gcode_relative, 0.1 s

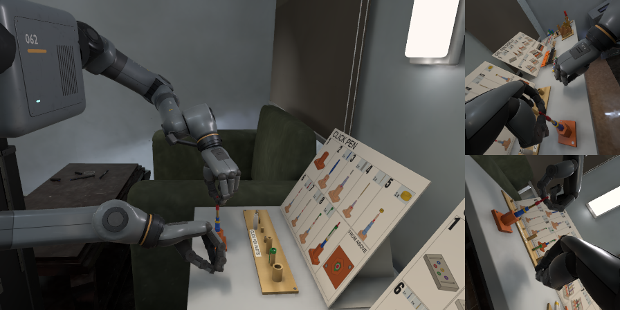R 468 -121 52, 56 -14 -82, 74 52 42, 0, tips 17 40 123, 24 51 125, 6 50 124, -13 51 121. L 475 29 121, 3 -6 -100, -63 78 -6, 0, tips 17 -37 107, 25 -53 109, 6 -45 63, -13 -42 57. Base. Camera 503 -678 466, 0 95 -30, 100 1 3

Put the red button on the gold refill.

T2 G91 G1 X0.1 Y0.0 Z-2.2
